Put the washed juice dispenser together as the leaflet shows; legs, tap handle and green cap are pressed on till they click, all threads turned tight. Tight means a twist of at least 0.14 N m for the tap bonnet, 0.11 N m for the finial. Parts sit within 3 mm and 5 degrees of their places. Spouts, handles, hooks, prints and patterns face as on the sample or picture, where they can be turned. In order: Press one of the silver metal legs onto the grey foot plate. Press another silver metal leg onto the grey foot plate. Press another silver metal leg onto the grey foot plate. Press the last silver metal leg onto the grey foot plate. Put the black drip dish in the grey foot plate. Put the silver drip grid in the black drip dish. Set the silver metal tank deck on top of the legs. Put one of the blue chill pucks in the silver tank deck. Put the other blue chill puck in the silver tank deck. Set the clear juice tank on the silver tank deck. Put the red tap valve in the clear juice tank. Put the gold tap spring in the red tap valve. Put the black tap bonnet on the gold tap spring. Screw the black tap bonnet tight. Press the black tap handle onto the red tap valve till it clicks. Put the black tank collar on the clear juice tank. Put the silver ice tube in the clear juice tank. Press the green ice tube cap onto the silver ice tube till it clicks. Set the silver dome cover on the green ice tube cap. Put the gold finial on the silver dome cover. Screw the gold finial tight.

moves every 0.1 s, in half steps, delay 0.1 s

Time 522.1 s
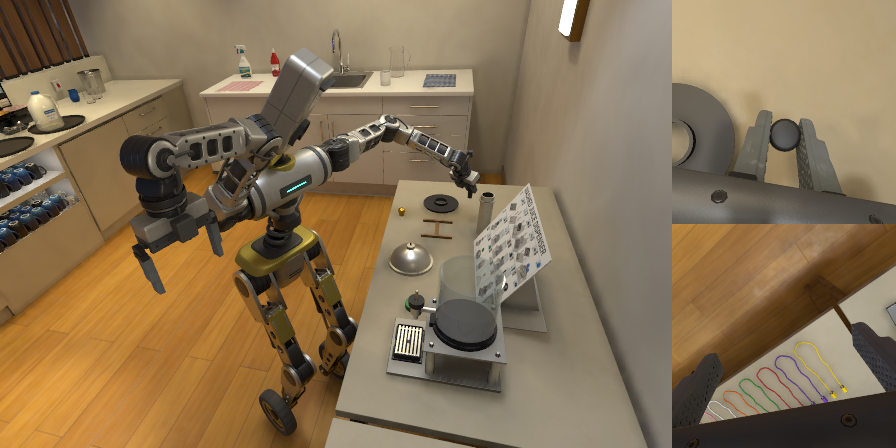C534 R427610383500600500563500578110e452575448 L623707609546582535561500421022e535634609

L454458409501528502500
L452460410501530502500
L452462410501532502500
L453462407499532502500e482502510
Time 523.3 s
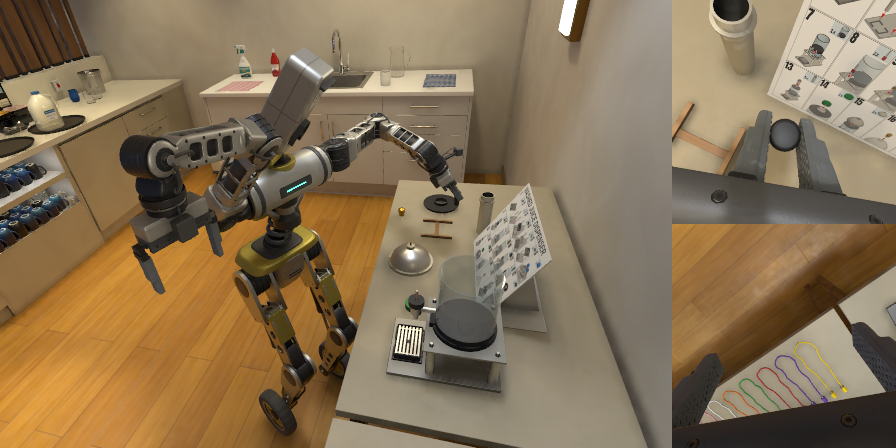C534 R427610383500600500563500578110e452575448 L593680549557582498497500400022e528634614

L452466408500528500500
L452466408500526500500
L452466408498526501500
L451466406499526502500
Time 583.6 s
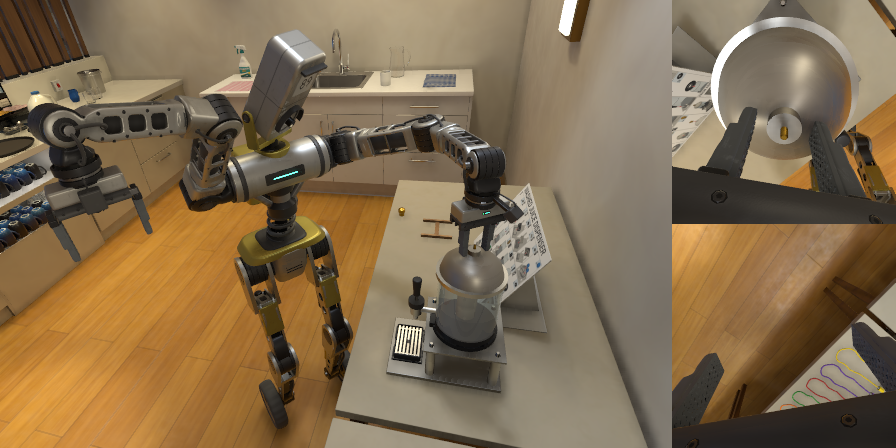C534 R392598391500600500581500559110e433563448 L567643428501600500404501473046e554599498

L504444502
L515448517500494500500
L528464534500490500500
L543492558500484500500
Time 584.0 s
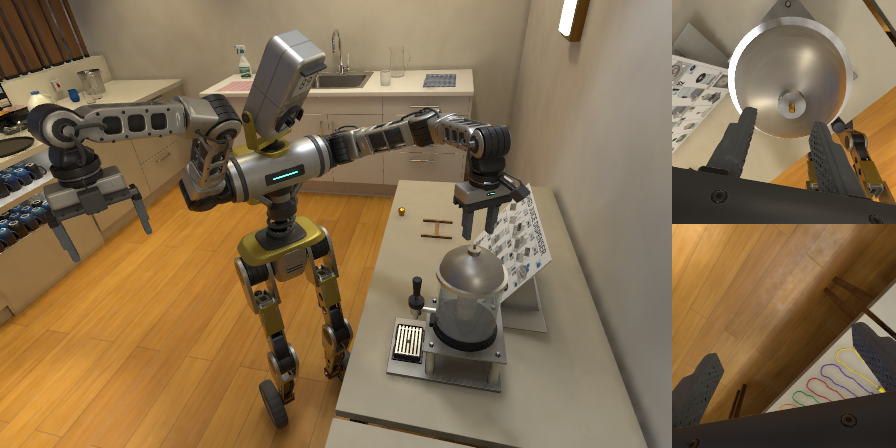C534 R392598391500600500581500559110e433563448 L569632431501600500405501470046e552595498

L552514574500480500508
L553530583500476500500
L548540586500472500500
L543546586500470500500e533518588
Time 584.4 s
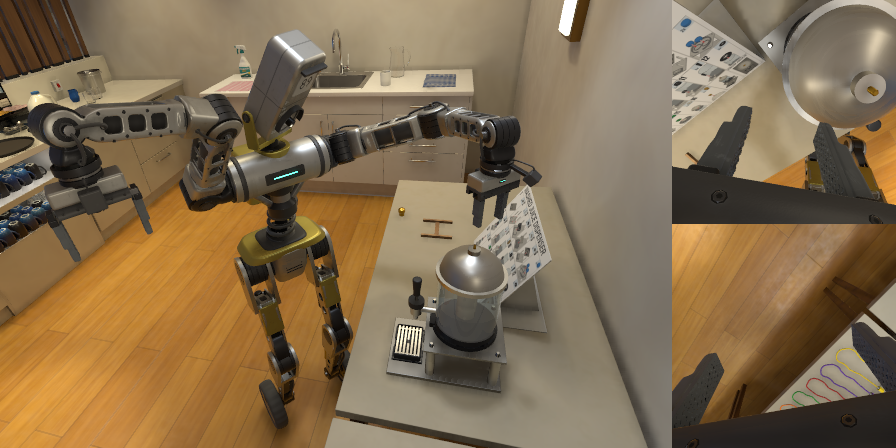C534 R392598391500600500581500559110e433563448 L580636447501600500411501454054e561596513

L539548586500468500500
L534550587500466500500
L533552588501464502500
L528552588501462502500
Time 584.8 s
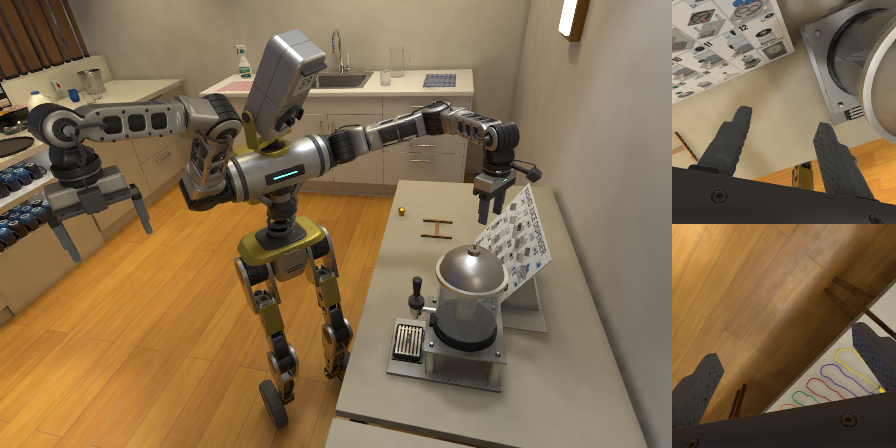C534 R392598391500600500581500559110e433563448 L588647466501600500425501434054e567601532

L525552590500462500500
L520552591500462500500
L518554590500460500500
L514554592500460500500
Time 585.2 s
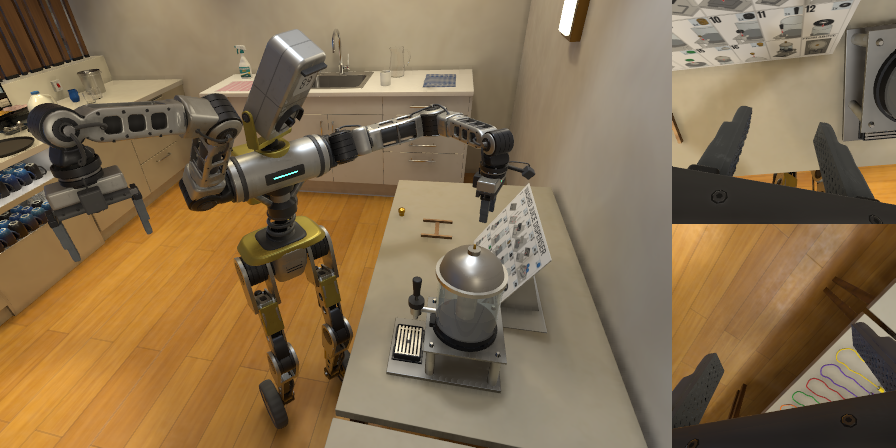C534 R392598391500600500581500559110e433563448 L594659486501600500448500415054e567610551

L512552593500460500500
L510552593501460502500
L505552593501460502500
L501550593502460499500
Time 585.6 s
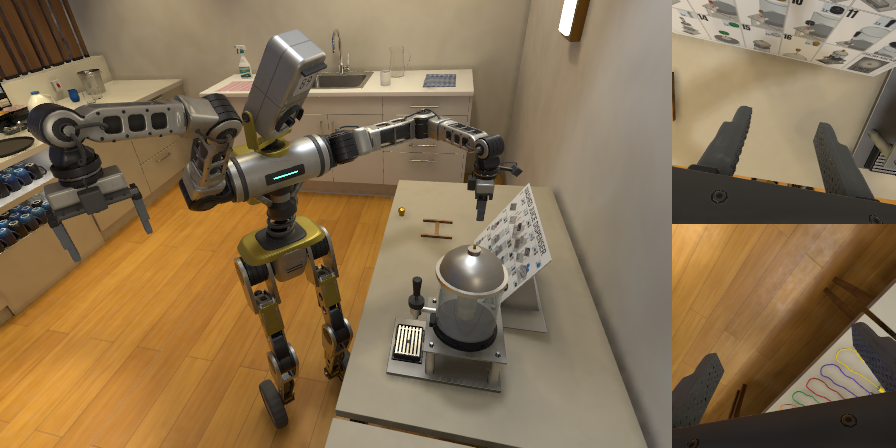C534 R392598391500600500581500559110e433563448 L596670507500600500477500403054e563618568

L497550595502460499500e456542567
L495548595500462500500
L491548592498462501500
L487548594500462500500
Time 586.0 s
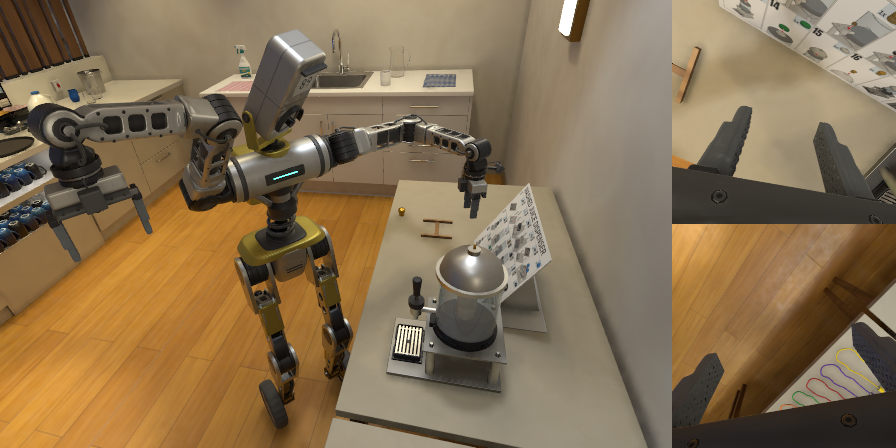C534 R392598391500600500581500559110e433563448 L595681527500600500507500400054e553627584

L486546595502464499500e439532554
L481544596500466500500e436532549
L476544595500466500500e432526546
L473544594500468500500e431524540
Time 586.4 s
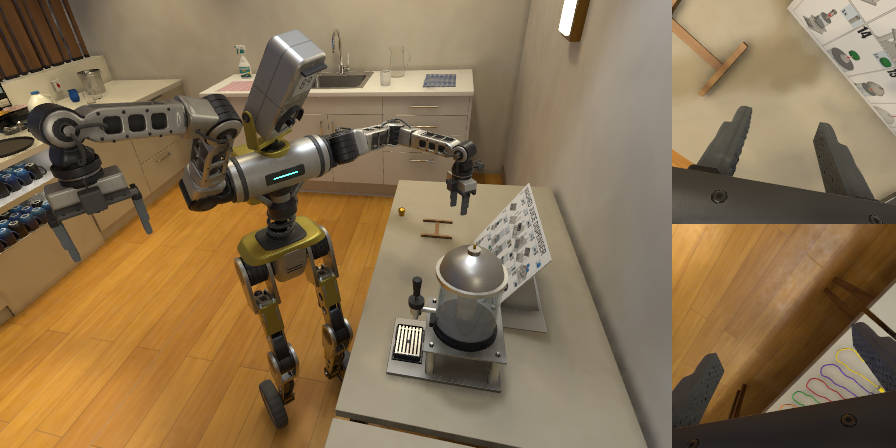C534 R392598391500600500581500559110e433563448 L591692549500600500534500406054e540634596

L470540593500468500500e430520536
L466540594501470502500e430516531
L463538593501472502500e428512528
L458536592500474500500e430494527
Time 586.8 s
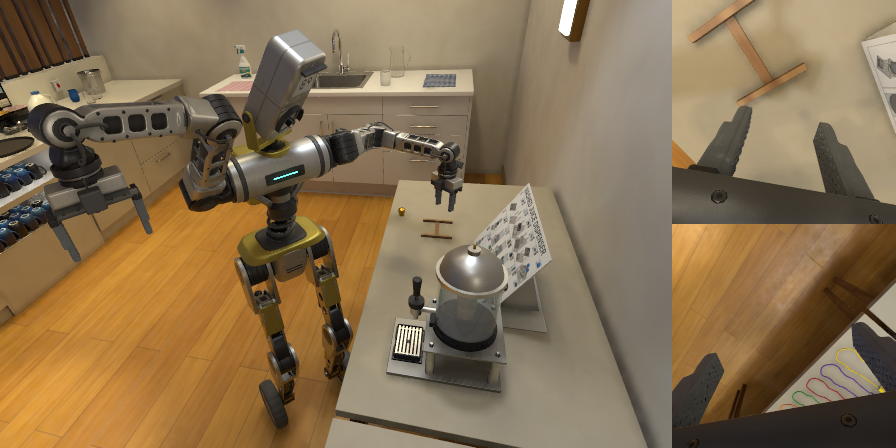C534 R392598391500600500581500559110e433563448 L584701569500600500555500417054e524639604

L454536589502474499500e440464528
L450532587502476499500e446442526
L447530586500478500500e451438520
L442528585500480500500e457434514
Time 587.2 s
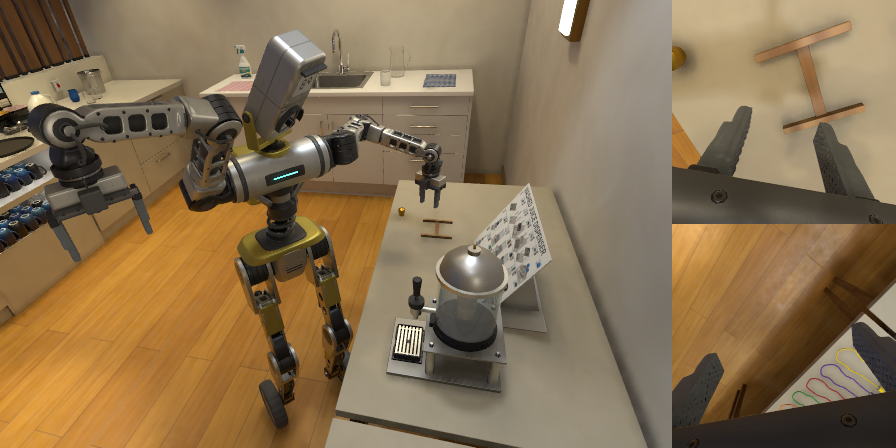C534 R392598391500600500581500559110e433563448 L574708589500600500570500429054e510633610

L438526582500482500500e466436509
L438524575500486500500e480432503
L440522567500488500500e495436499
L450520552500490500500e498450497
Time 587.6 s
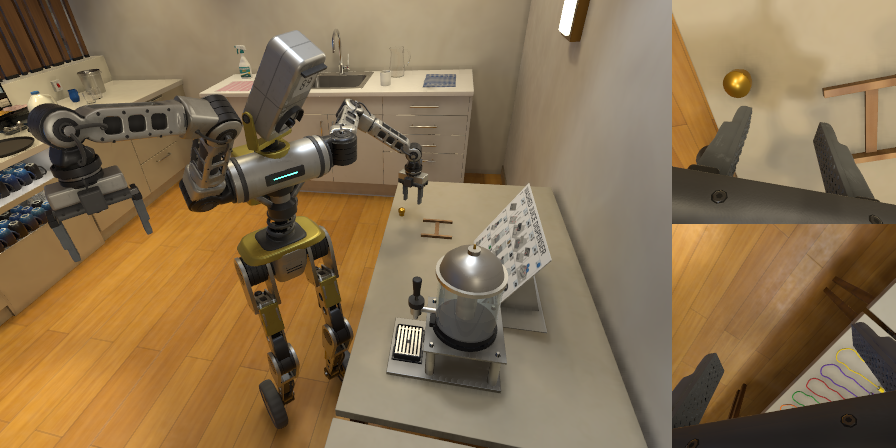C534 R392598391500600500581500559110e433563448 L560714606500600500579500438054e503618612

L459518537500494500500e502466496
L473518521500496500500e503488498
L486514511e506494499
hold
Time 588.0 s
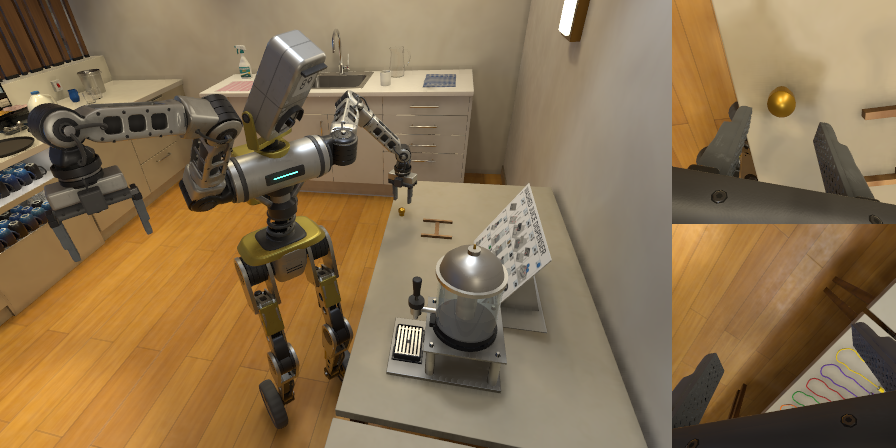C534 R392598391500600500581500559110e433563448 L553718614501600500582500442054e503611611

L498502501
hold
hold
L502508499
L502518499e520502497
